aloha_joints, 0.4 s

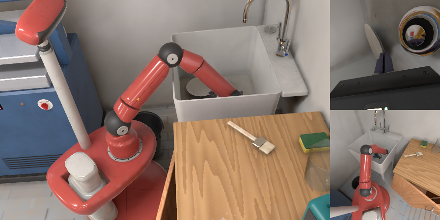R joints 16 43 -25 101 68 85 -58, 547 -117 43, 27 79 -55, -16 -53 -83, 2. Torso joints 195. Camera -397 -932 1211, 43 56 -71, 72 -69 -10
[0.283, 0.746, -0.436, 1.763, 1.189, 1.489, -1.013, 0.02, 0.195]

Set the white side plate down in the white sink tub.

[0.294, 0.778, -0.422, 1.763, 1.203, 1.479, -1.039, 0.00, 0.196]
